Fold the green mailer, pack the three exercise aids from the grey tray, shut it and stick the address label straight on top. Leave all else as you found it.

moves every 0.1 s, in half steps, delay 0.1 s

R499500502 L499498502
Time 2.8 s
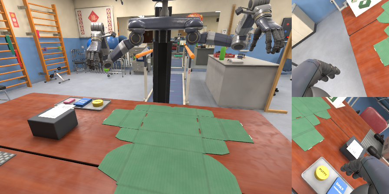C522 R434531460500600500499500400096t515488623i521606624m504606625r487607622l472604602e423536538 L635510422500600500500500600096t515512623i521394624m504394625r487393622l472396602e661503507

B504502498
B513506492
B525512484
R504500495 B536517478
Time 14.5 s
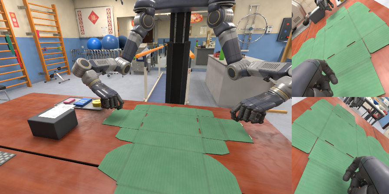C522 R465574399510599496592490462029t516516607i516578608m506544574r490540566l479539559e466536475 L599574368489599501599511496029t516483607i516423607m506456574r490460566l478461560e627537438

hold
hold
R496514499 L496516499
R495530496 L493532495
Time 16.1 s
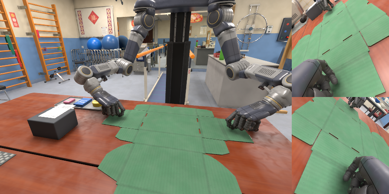C522 R466582397509600496592490462030t516516607i516578608m506544574r490540566l479539559e469537473 L595582368490599500599510496030t516484607i516423607m506456574r490460566l478461560e626537438

R506498500 L492500506
R506496500 L494498504t501499500
R506492500 L494494504
R506488502t501502499 L494490504
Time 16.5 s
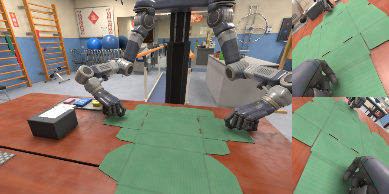C522 R467582397509600496592490462032t516514608i516578608m506544574r490540566l479539559e470537473 L595582368490599501599510496032t516486608i516423607m506456574r490460566l478461560e625537438

R506484502 L494484504t501497499
R510472501t501503499 L492470506
R515458499 L485458505t501496498
R522454497t501504498 L478456507
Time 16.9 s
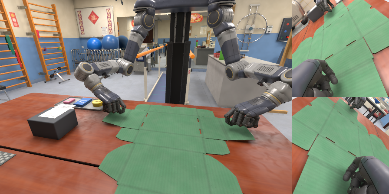C522 R467577397509600496592490462032t516514608i516578608m506544574r490540566l479539559e470537473 L594577368490599500599510496032t516486608i516423607m506456574r490460566l478461560e625537438

R531456496 L469458508t501495497
R539464493t501505498 L460464511t500495497
R548474492t500504498 L453472513
R554486492t500505498 L446486515
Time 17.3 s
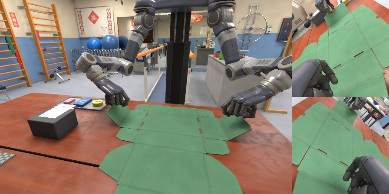C522 R472567395508600496592491461031t517515607i516578608m506544574r490540566l479539559e470537472 L589567369490600500599510496030t517484607i516423607m506456574r490460566l478461560e624537437

R559498489 L441498515
R560510487 L440512514
R557520489 L440520513
R555526490t500497501 L449510507t500502500
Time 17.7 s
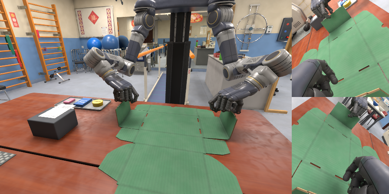C522 R483563393508600496592491462023t517523604i516578608m506544574r490540566l479539559e473538471 L577566372490600500599510495026t516480606i516423607m506456574r490460566l478461560e621538438

R546528491t499493503 L456506510
R529506497t499495501 L473502510t500502500
hold
Rt500498500 L499496504
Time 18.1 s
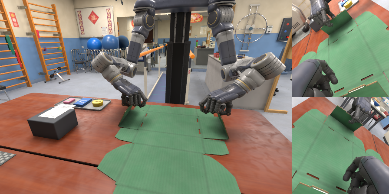C522 R491567391509600497592490462029t516517607i516578608m506544574r490540566l479539559e476539471 L570568373490599501599510496028t516483606i516423607m506456574r490460566l478461560e619540439

L499498502t500501500
R500500500t500499500 Lt500501500
R496500501 L504500501
R475494506 L525496496
